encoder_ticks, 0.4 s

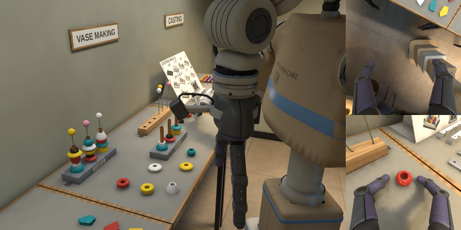R joints -4 31 26 57 10 -27 131, 283 -790 19, 33 -75 -58, -91 -41 0, 61, tips 0 -39 146, 0 38 146. L joints -16 146 18 119 -51 41 -118, 324 367 371, 0 0 -100, 0 -100 0, 126, tips 0 75 146, 0 -74 147. Torso joints 613. Base. Camera 418 744 640, -3 -93 -38, -100 3 -1
2002,2396,2345,2699,2166,1746,3543,61,0,-39,146,0,38,146,1862,3715,2255,3398,1467,2510,704,126,0,75,146,0,-74,147,613,0,0,2048

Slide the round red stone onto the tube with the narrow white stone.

2005,2394,2343,2690,2170,1757,3543,60,0,-36,146,0,36,146,1862,3715,2255,3399,1467,2509,704,126,0,75,146,0,-74,147,613,0,0,2048
